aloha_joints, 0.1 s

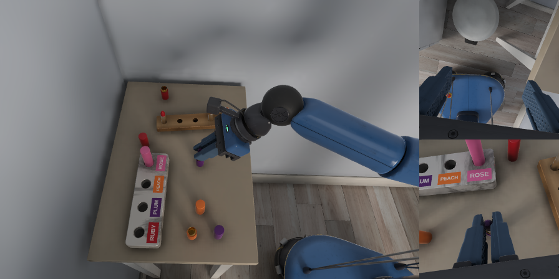R joints 34 2 96 21 -62 148, 534 -437 61, 65 -7 -75, -10 -99 0, 12. L joints -32 25 86 2 -105 -153, 519 -64 129, 7 -8 -99, -10 -99 7, 94. Torso joints 720. Camera 593 -148 612, -13 -50 -86, -98 18 5
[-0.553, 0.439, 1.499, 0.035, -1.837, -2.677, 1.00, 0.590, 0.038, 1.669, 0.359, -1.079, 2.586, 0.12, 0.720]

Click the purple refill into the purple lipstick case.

[-0.552, 0.437, 1.505, 0.035, -1.840, -2.677, 1.00, 0.586, 0.039, 1.706, 0.347, -1.114, 2.603, 0.00, 0.721]
